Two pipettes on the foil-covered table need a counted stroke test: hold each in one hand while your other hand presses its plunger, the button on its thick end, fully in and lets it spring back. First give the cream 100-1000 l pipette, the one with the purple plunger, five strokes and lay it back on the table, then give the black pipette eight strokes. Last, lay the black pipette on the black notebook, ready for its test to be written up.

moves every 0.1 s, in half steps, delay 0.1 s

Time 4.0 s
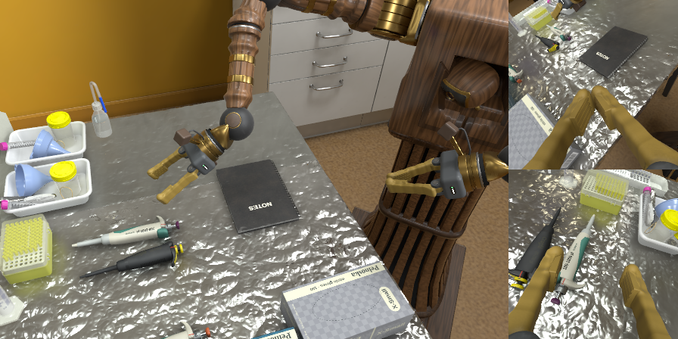C544 R450671409422555470465501594066e511592486 L567649398418551527533502595000e669568390

R484508450506522494500 L485506506
L492504507
hold
hold
hold
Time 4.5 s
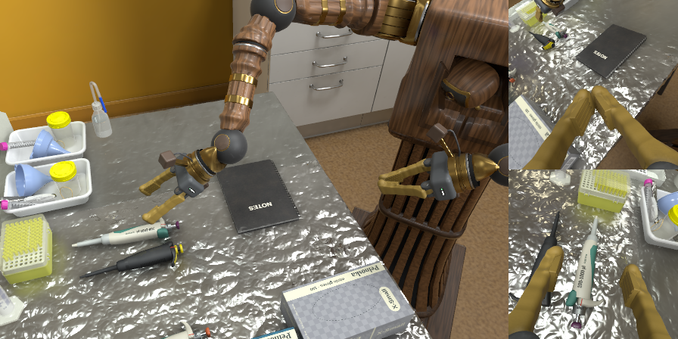C544 R447672402421557479474500596066e514594474 L564650398420552528533500594000e664567393

R501498507
hold
hold
hold
R503496511 L503498506
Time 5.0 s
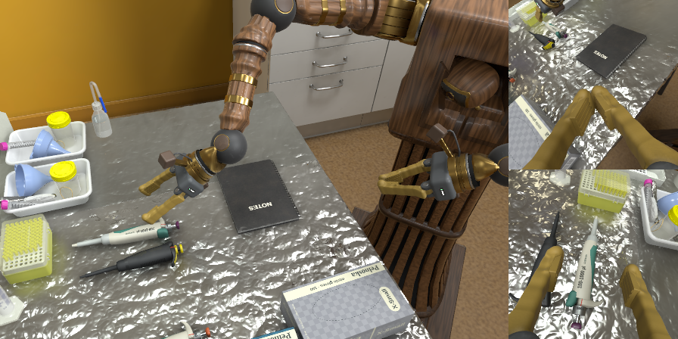C544 R447672402421557479474500596066e514594474 L564650398420552528533500594000e664567393

hold
hold
hold
hold
R497518505
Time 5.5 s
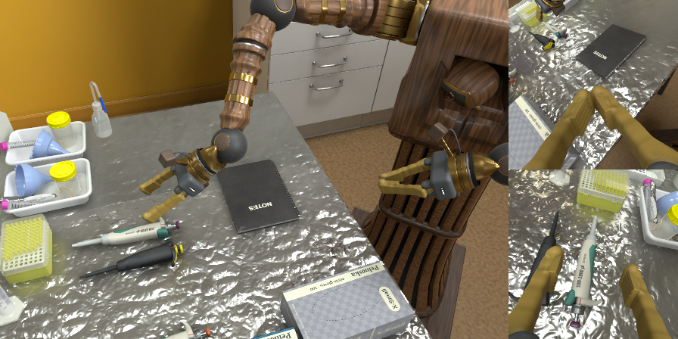C544 R447672403421557479474500596066e514593475 L564649398420552528533500594000e665567393

R494540506
R490568506
R486584504500498500500
R486582504
R489572503
